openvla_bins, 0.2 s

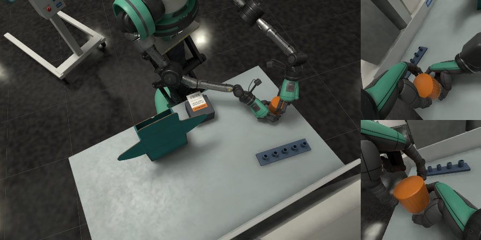R 474 -48 1175, 85 6 52, 22 87 -45, 56, tips 15 13 124, 24 83 125, 7 84 125, -10 43 56, -22 42 51. L 468 -79 1105, 9 43 90, 19 -89 41, 68, tips 17 -4 124, 24 -87 125, 6 -88 125, -9 -41 57, -22 -41 52. Base. Camera 1099, -9 -44 -89

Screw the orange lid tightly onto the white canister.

128 128 128 128 128 128 110 128 128 128 128 128 128 128 128 128 128 128 128 128 128 128 128 128 128 122 101 70 189 128 129 128 128 126 128 128 126 128 128 128 128 128 128 128 128 128 128
